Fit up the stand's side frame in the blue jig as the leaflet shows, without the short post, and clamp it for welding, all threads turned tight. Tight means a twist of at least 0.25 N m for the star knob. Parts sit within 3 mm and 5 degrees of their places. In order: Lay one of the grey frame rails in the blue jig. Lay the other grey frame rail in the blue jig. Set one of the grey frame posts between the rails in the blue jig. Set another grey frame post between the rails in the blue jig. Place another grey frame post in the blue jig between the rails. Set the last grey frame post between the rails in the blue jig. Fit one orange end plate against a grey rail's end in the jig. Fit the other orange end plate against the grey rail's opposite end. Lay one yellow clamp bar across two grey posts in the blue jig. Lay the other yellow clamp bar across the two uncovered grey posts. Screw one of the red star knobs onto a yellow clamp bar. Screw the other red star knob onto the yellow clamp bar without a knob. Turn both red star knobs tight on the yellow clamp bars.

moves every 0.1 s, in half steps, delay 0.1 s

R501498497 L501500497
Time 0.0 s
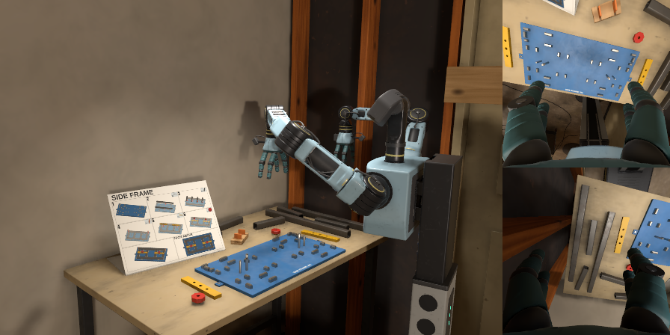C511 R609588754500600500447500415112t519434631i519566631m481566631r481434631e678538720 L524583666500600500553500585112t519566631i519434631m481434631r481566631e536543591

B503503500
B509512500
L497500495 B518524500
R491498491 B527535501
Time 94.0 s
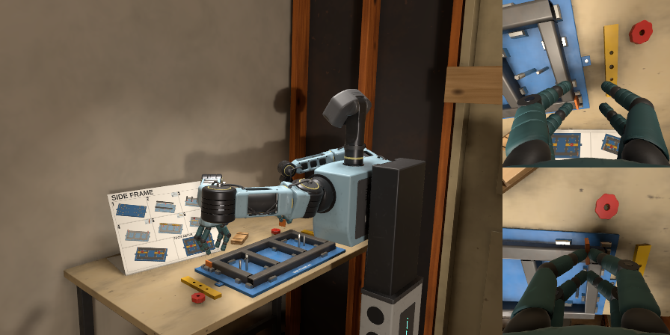C511 R540644708500600500564500577000t518494630i519510631m481506630r481496630e615575719 L471637608500600500420500440041t518529631i519472631m481471631r481528631e483577532

R561506512500510500500 L473554430500484500500
R552510512 L476546440498486501500
R539510508 L482532455498488501500
R526508506 L486522471
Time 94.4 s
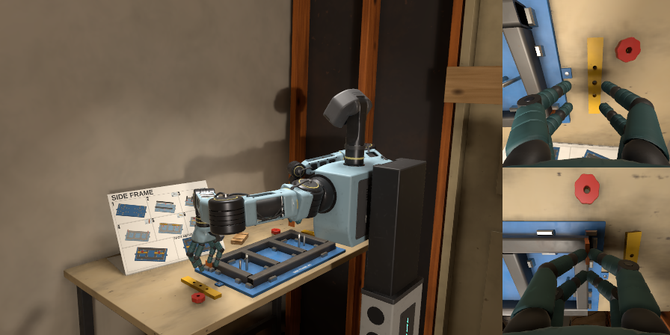C511 R550645710500600500568500573000t518494630i519510631m481506630r481496630e625576719 L466646596501600500426501433041t518529631i519472631m481471631r481528631e488582523

L495512482
hold
Rt500522487i500464474
hold
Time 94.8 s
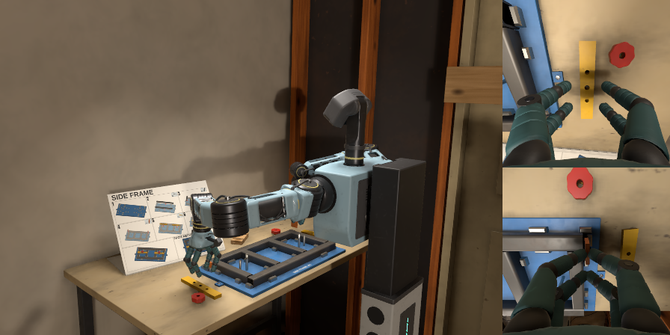C511 R553646711500600500568500573000t518494630i519510631m481506630r481496630e628576719 L464649592500600500428500430041t518529631i519472631m481471631r481528631e490583520

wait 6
R502500499501502497500
R500504500502504495500
R497508499502504492500
R497510499
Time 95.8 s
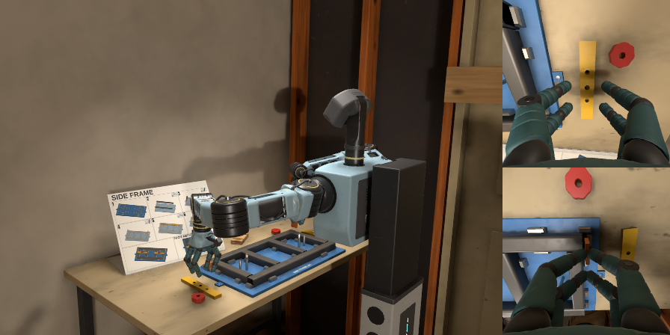C511 R553647711502600500569498572000t518494630i519510631m481506630r481496630e627576719 L464649592500600500428500430041t518529631i519472631m481471631r481528631e490583520

R499512498
R502512499
R502512499
R501510497
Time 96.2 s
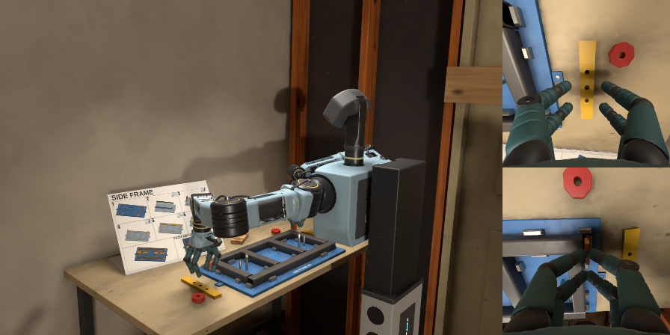C511 R553649711504600501570496572000t518494630i519510631m481506630r481496630e625577719 L464649592500600500428500430041t518529631i519472631m481471631r481528631e490583520

R501510497
R501510497
R501512497
R501512497
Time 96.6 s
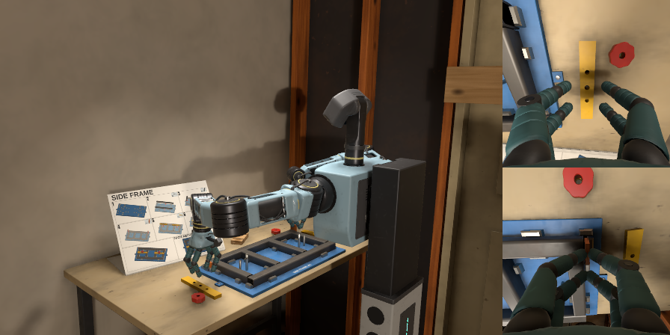C511 R552651711504600501570496572000t518494630i519510631m481506630r481496630e624577720 L464649592500600500428500430041t518529631i519472631m481471631r481528631e490583520

R502512499
R502512499
R502510499
hold
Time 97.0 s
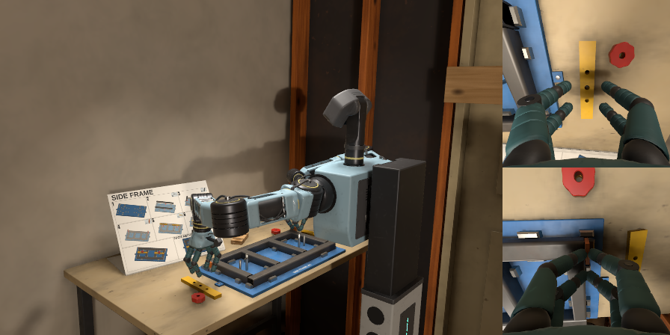C511 R552653711504600501570496572000t518494630i519510631m481506630r481496630e623578720 L464649592500600500428500430041t518529631i519472631m481471631r481528631e490583520

hold
L499510503500498500500
L496524505
L492540507
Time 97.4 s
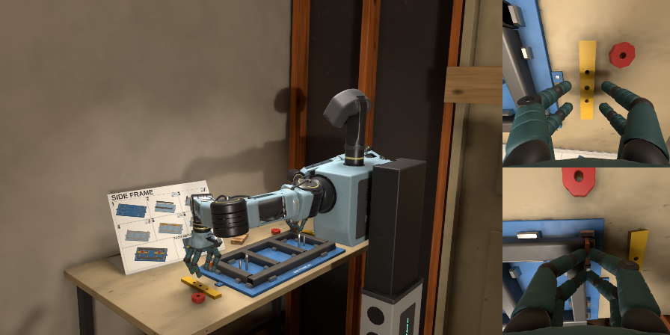C511 R552653711504600501570497572000t518494630i519510631m481506630r481496630e623578720 L464650592500600500428500430041t518529631i519472631m481471631r481528631e490583521

L490552508
L492554507
L496550505t500495500i500506500m500506500r500495500
L501538502
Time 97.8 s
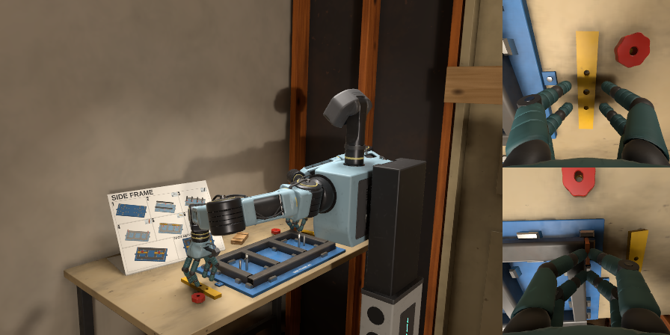C511 R552654711504600501570497572000t518494630i519510631m481506630r481496630e623578720 L462658593501600500429500430041t518529631i519472631m481471631r481528631e487583524

L503526501501498502500t500494500r500495500
Lt500494500i500506500m500506500r500495500
L502504499t500494500i500506500m500506500r500495500
Lt500500499i500506500m500506500r500495500
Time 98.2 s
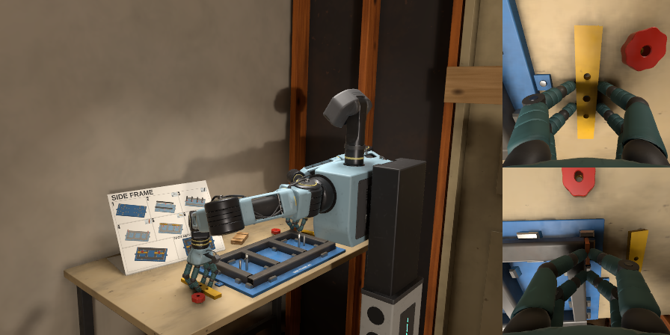C511 R552653711504600501570497572000t518494630i519510631m481506630r481496630e623578720 L462664593500600500429500429028t518522632i519478631m481478632r481523631e486584525

Lt500494498i500508497m500508497r500492498
Lt500484494i500522490m500522490r500478491
Lt500475490i500534482m500534482r500466482
Lt500474488i500536479m500537479r500463479
Rt500516492i500471482m500475484r500526483 L503496501r500464480
Rt500506497i500489495m500491495r500509495 L503484501500502500500
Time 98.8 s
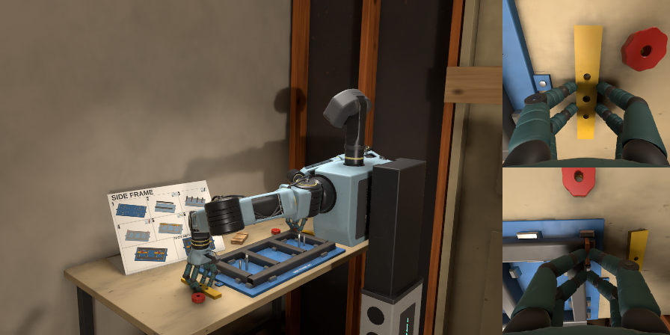C511 R552654711504600501570497572000t518494630i519510631m481506630r481496630e623578720 L462664593500600500429500429024t518520631i519481631m481480631r481520631e486584525

R502500499t500499500i500501500m500501500r500499500 L506470506500506500500
R502498499t500497500i500503500m500503500r500497500 L512454518500522500500
R504496498t500495500i500503500m500504500r500496500 L523444533500540500500
R504488500 L538430548500558500500
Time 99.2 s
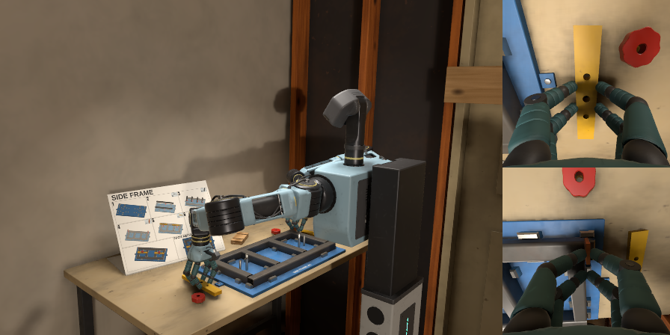C511 R552653711504600501570496572002t518493630i519512631m481507630r481494631e623578720 L462662594500600500428500431023t518520630i519481631m481480631r481520631e487584525

R505478502r500496500 L545424557500568500500e481478531
R518474508500496500500t500498501i500499500m500502501r500496500 L553428560500574500500e478472539
R534474516499492503500r500496500 L555436559500576500500
R557482528499488503500m500502501 L560448559500576500500
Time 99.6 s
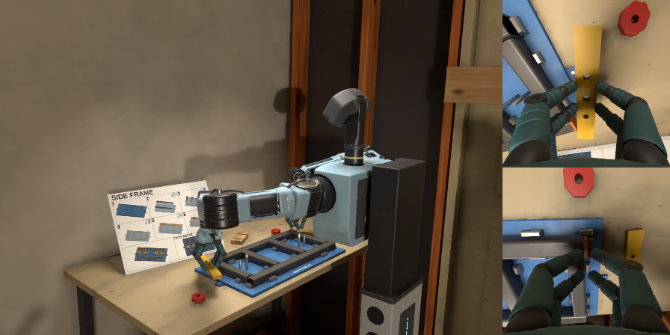C511 R553650711504600501569496572009t518489630i519514631m481511630r481490631e625577720 L469648604500600500406500466023t518520630i519481631m481480631r481520631e484580530

R576490538498488505500t500499500 L566458557500576500500
R587498541498490505500 L571470555500576500500
R587504539t500494500i500505500m500506500r500494500 L575480553500576500500
R576504534498494501500t500484500i500516500m500516500r500484500 L576494547502574499500
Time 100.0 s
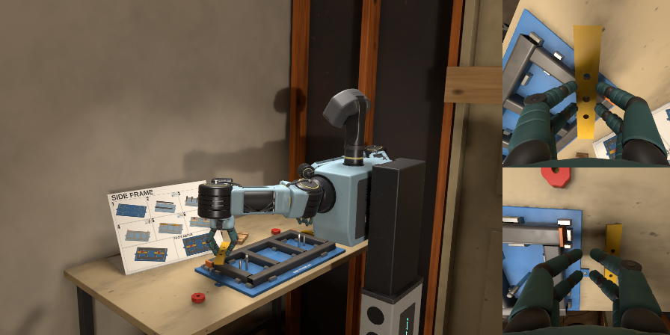C511 R562648716502600500565499576009t518488631i519513631m481512631r481487631e639578718 L479642613500600500400500507023t518520630i519481631m481480631r481520631e479576538

R562504525500494500500 L574504544502570499500e484482561
R544504517 L567512534502560499500
R529502511500496500500 L557512528502548499500
R516500505500498500500 L542512518502534499500
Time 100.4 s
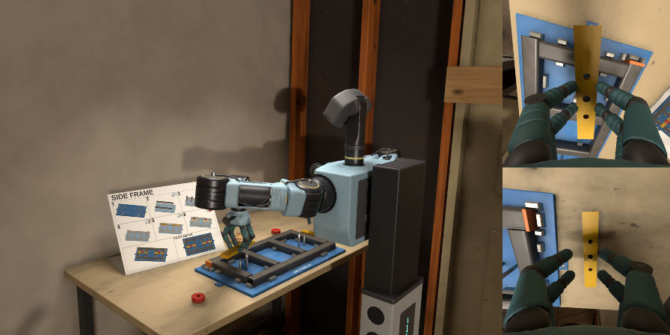C511 R575649722500600500562500579036t518474631i519525631m481525631r481475631e651580714 L492641622500600500414500550023t518520630i519481631m481480631r481520631e476574549

L529508511500522500500
L516504505500512500500
hold
hold
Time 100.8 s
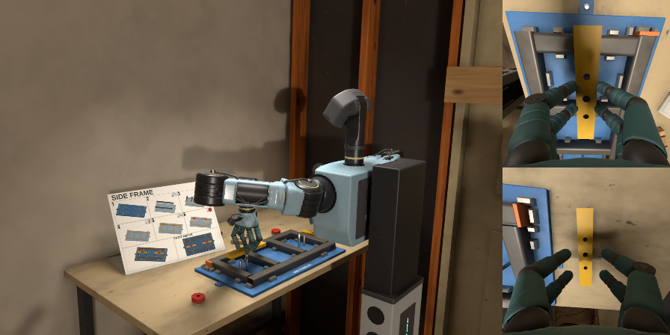C511 R578649723500600500561500579041t518471631i519529631m481528631r481471631e653581713 L499644626500600500426500568023t518520630i519481631m481480631r481520631e475573555

L501496497
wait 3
L501496497
L500498496
hold
hold
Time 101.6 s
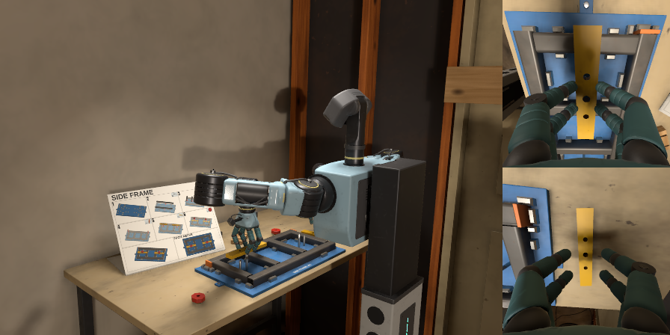C511 R578649723500600500561500579041t518471631i519529631m481528631r481471631e653581713 L499644625500600500427500568023t518520630i519481631m481480631r481520631e475574554

hold
L502496499t500476490i500536479
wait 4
L501496497
L502498495
L502502492
L503504494
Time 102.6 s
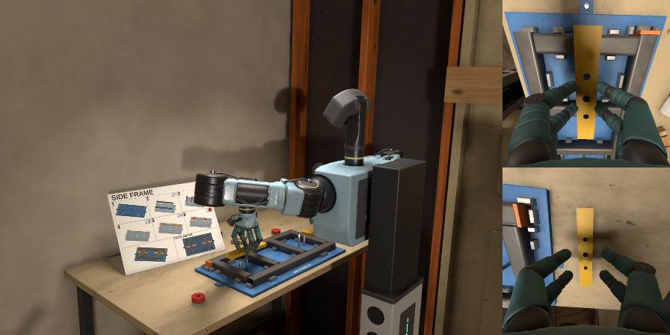C511 R578649723500600500561500579041t518471631i519529631m481528631r481471631e653581713 L499644625500600500427500568023t518520630i519481631m481480631r481520631e475574554

L503508496
L501508497
L501510497
L501508497
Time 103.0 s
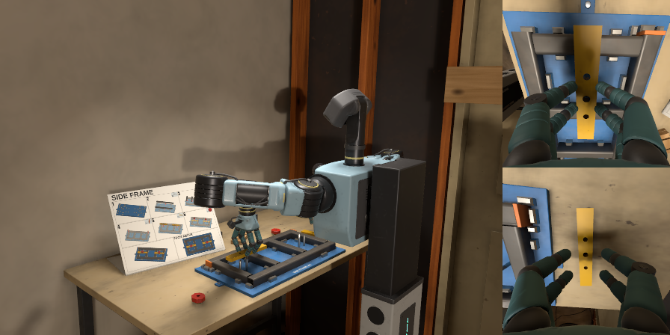C511 R578649723500600500561500579041t518471631i519529631m481528631r481471631e653581713 L499646625500600500427500568023t518520630i519481631m481480631r481520631e475574554

L501508497
L502508499
L502510499
L502510499502502499500
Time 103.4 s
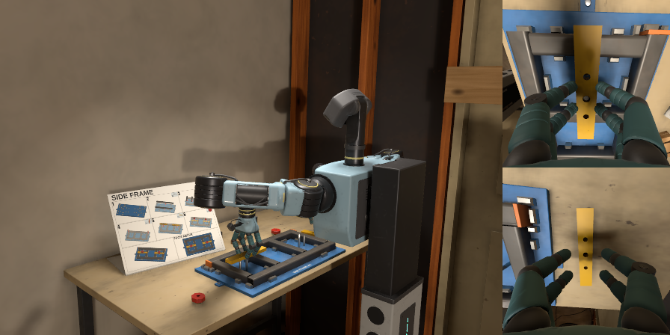C511 R578649723500600500561500579041t518471631i519529631m481528631r481471631e653581713 L499648625500600500427500568023t518520630i519481631m481480631r481520631e475575554

L501510497
L501508497
L501508497
L502508499
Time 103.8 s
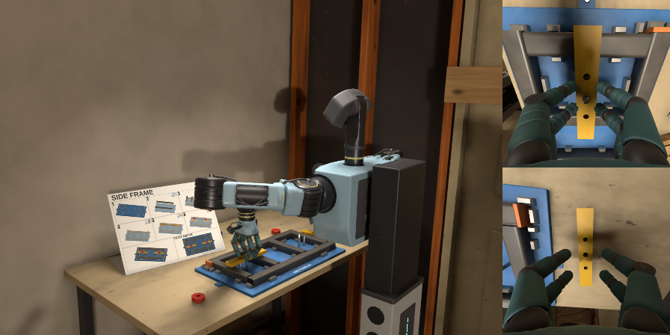C511 R578649723500600500561500579041t518471631i519529631m481528631r481471631e653581713 L499651625500600501427500569023t518520630i519481631m481480631r481520631e475576554

L502510499
L502510499
L501508497
L501504497
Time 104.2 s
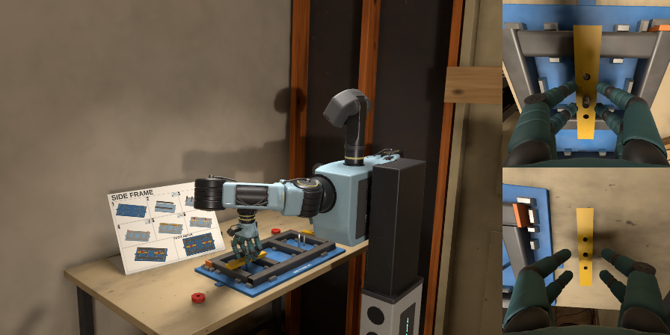C511 R578649723500600500561500579041t518471631i519529631m481528631r481471631e653581713 L499653625500600500427500569023t518520630i519481631m481480631r481520631e475577555

hold
hold
R503512496
R505524493
R509542491
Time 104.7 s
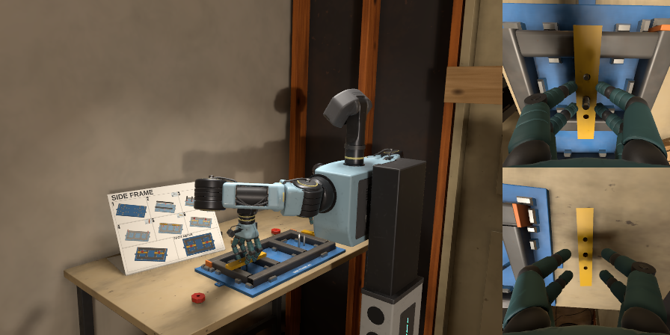C511 R578649723500600500561500579041t518471631i519529631m481528631r481471631e653581713 L499653625500600500427500569023t518520630i519481631m481480631r481520631e475577555

R511552487
R509554491
R507550492t500505500i500495500m500495500r500505500e491504505
R504538495e492500507
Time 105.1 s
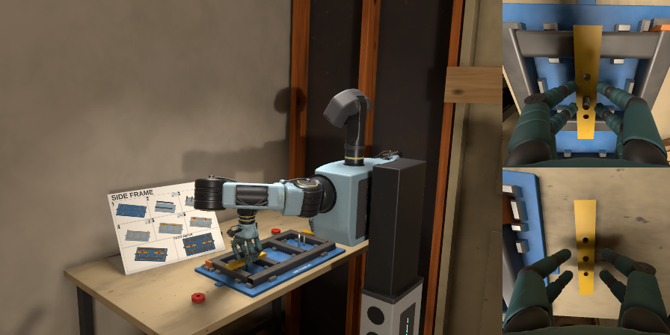C511 R579657722500600500561500579041t518471631i519529631m481528631r481471631e652583713 L499653625500600500427500569023t518520630i519481631m481480631r481520631e475577555

R503526496t500505500i500495500m500495500
R502514499t500505500i500494500m500495500r500505500
Rt500505500i500495500m500495500r500505500
Rt500502500i500495500m500495500
